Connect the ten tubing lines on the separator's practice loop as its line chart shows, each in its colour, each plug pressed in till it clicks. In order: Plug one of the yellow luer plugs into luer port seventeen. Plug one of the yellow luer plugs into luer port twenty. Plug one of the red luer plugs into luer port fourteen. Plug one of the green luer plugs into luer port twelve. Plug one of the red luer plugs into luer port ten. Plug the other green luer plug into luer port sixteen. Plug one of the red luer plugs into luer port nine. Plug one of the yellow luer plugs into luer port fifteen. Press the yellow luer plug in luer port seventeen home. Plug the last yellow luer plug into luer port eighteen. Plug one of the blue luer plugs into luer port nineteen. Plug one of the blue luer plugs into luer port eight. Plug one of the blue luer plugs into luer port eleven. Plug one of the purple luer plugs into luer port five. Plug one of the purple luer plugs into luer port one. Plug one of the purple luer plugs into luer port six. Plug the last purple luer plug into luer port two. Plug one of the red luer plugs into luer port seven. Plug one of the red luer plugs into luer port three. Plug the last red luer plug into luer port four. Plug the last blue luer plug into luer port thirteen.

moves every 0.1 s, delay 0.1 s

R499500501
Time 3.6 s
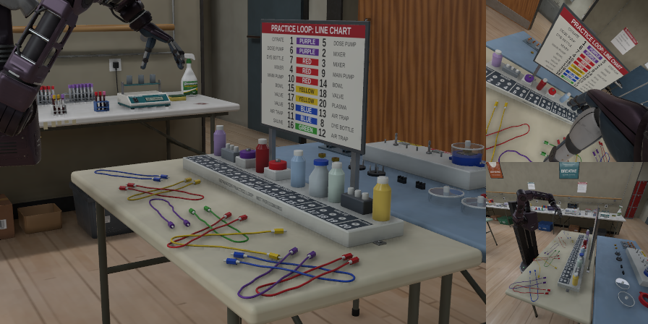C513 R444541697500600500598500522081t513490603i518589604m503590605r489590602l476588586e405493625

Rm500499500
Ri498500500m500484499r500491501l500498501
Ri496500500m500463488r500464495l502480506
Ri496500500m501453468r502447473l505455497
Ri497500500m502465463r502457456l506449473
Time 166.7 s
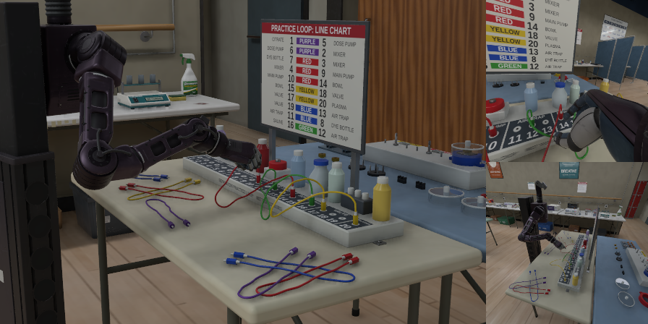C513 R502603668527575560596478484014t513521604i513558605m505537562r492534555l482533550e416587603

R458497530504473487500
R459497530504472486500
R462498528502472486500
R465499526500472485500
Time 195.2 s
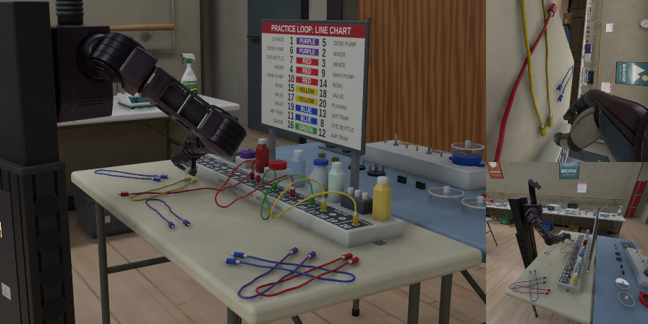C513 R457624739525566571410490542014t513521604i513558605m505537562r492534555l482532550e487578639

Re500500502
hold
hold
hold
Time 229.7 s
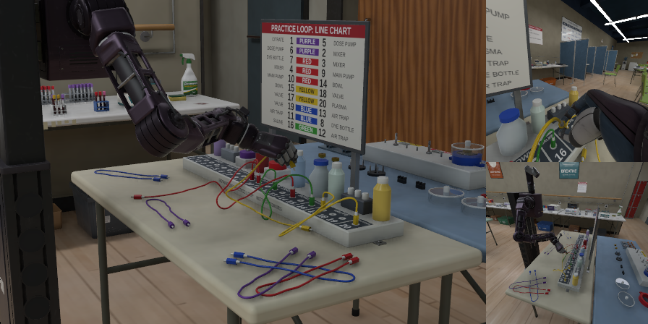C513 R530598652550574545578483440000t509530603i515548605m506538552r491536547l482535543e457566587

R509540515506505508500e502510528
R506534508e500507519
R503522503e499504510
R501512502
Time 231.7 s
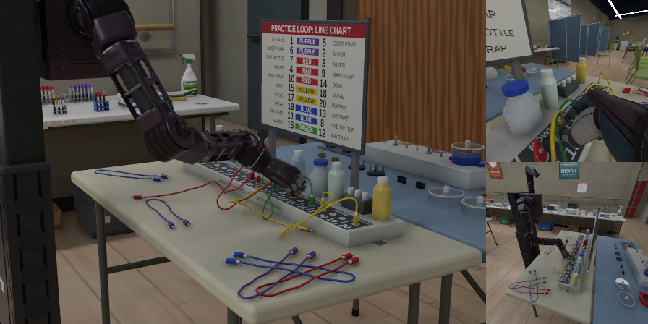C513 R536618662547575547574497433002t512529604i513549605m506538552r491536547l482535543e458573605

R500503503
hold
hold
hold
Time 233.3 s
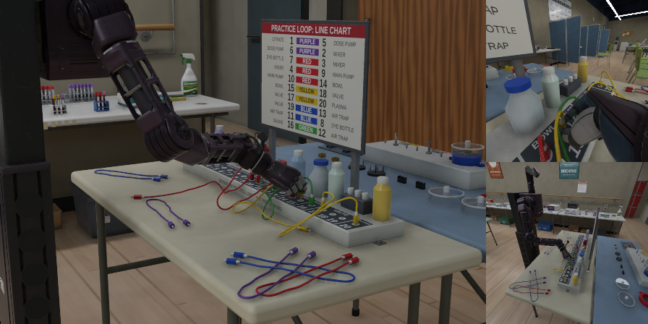C513 R536619663547574547574496432002t512529604i513549605m506538552r491536547l482535543e458573606

hold
hold
hold
R500499501498500503500
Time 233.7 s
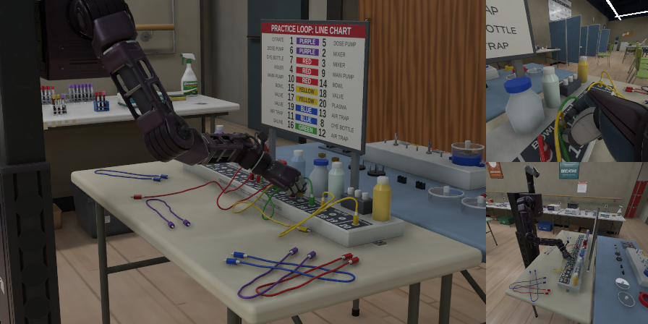C513 R536619663547574547574496432002t512529604i513549605m506538552r491536547l482535543e458573606

R501499501497500506500
R501500501498500506500
R500502501
R499503500
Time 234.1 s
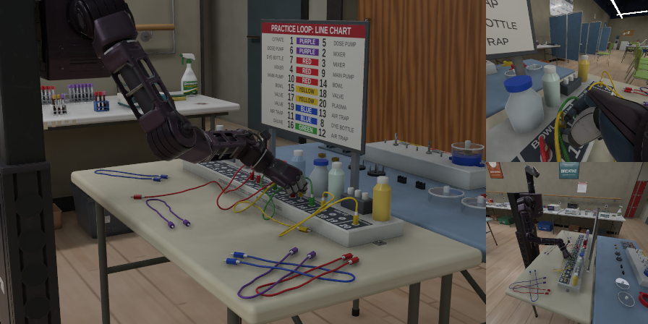C513 R536619663543578545574499433002t512529604i513549605m506538552r491536547l482535543e460572607

R499503501
R499504500
R499505501
R499506501t501510497i502491497
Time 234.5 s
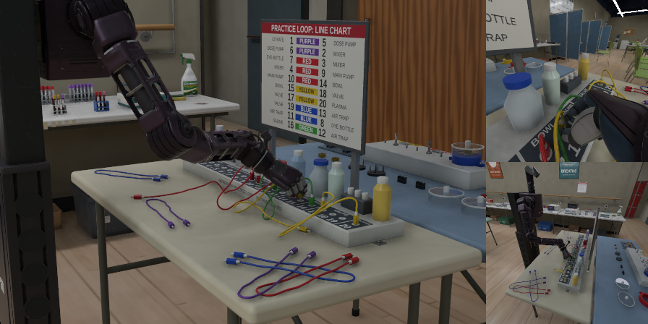C513 R536620663542578545574499433002t513529604i513549605m506538552r491536547l482535543e460573607

R499506501t501512496i502489496
R500506501t501514495i502487495
R501506501t501515495i502485494
R501507500t501517494i503483493
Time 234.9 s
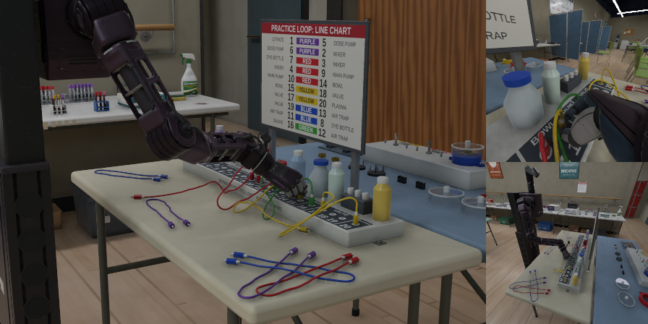C513 R536621663543578545574499433001t513529604i514548605m506538552r491536547l482535543e459573608

R500507499
R498507498
R498505499t500518493i495484492
R499505501
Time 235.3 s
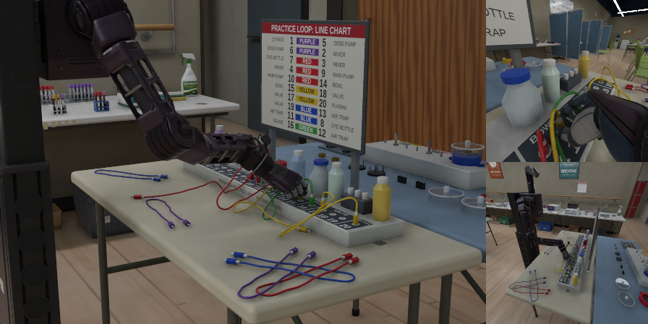C513 R536622663542578546574499433000t514529604i523546605m506538552r491536547l482535543e459573608

R500506502t502518493i494484492
R501506502
R501507500t505517494
Rt506518493i502484493
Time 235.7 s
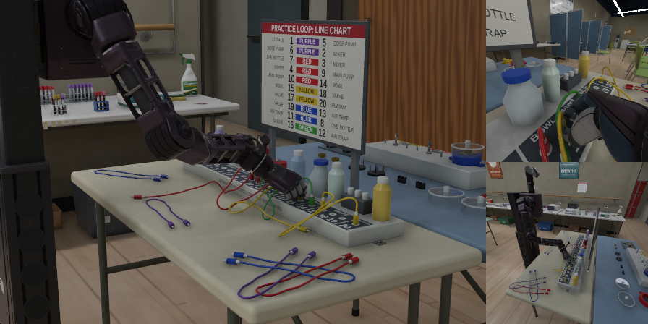C513 R536622664543578546574499433001t511530604i514547604m506538552r491536547l482535543e459573608

hold
hold
hold
R500504502t501522491i504482492
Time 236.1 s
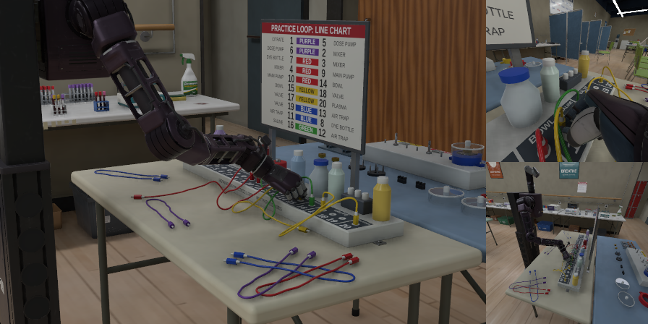C513 R536623663543578546574499433001t516529604i514547604m506538552r491536547l482535543e459573608

R500501502500500501500t501527487i505476487
R500500501500500502500t501528486i505475486
R500500501500500504500
R500500501500500504500t502528486i505474486
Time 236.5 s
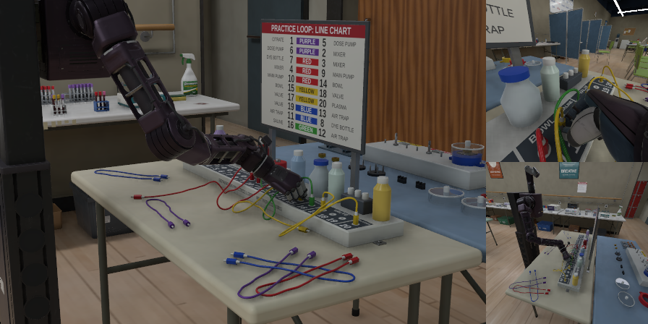C513 R536623663542579546574500433001t515529604i514548604m506538552r491536547l482535543e459573608

R500500501501500504500e506496498
R500501501t501525488i504476488
R500502501500500502500t502528486i505474485
R500503501t502525488i504476487
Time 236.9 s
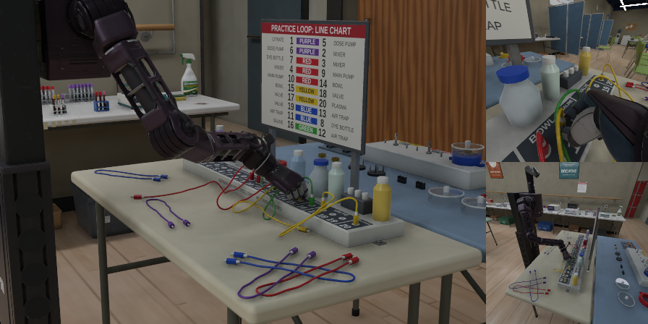C513 R536623663538580546574504433001t514530604i514548605m506538552r491536547l482535543e461572608

R500504501t502528486i505473485
R499505501i505474485
R499507501
hold
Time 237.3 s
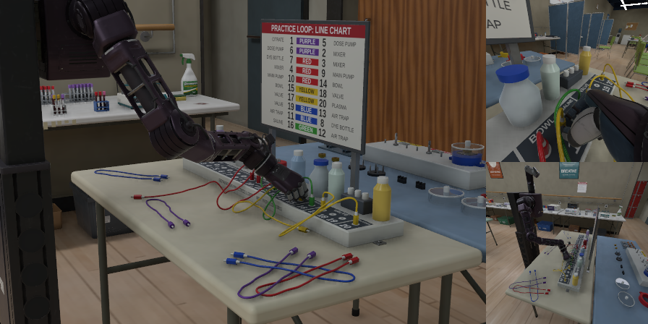C513 R536623663538580546574504433000t514530604i514548605m506538552r491536547l482535543e461572608

hold
hold
R500502501t501522491i503480490
R500500501t500508498i501493498
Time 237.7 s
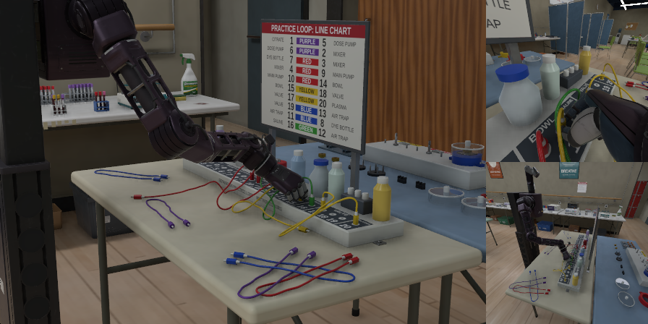C513 R536624663538580546574504433000t514530604i514547604m506538552r491536547l482535543e461572608

R500499501t500499500i499501500
Rt500497500i499503500
R498497499t501496500i500505500
R497492496t500494500i500507500m500499504r500500501l501498502
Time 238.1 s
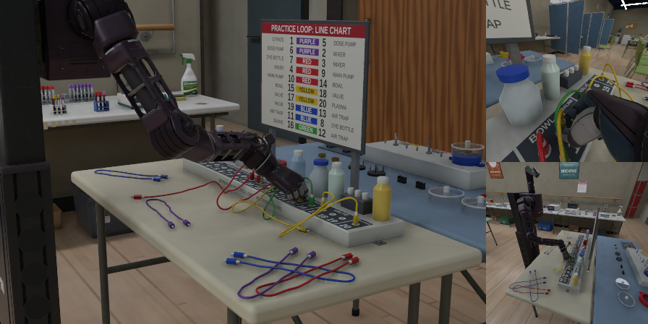C513 R536623663537581546574504433004t514527604i514550605m506538552r491536547l482535543e461572608

R494482490t499496500i499505500m500499503r500498505l501498503
R493474483500501499500m500499507r500499504l500499505
R495471475500504498500m500499506l500499503
R498473470501507496500m500499504r500500502e497492473
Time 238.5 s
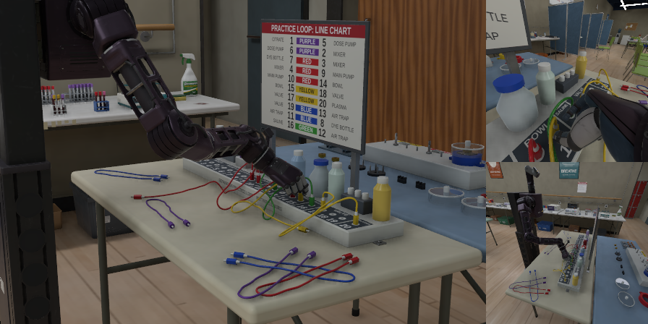C513 R535617659538581546573504432011t513522604i513556605m506537557r491534551l482533546e460571602

R504479467501509495500i500501500m500500502l500500501e498492476
R510486465500510495500m500500502r500500502l501500501
R516497467500510495500l501500501
R519506473500509496500m500501501r500500502l501500501
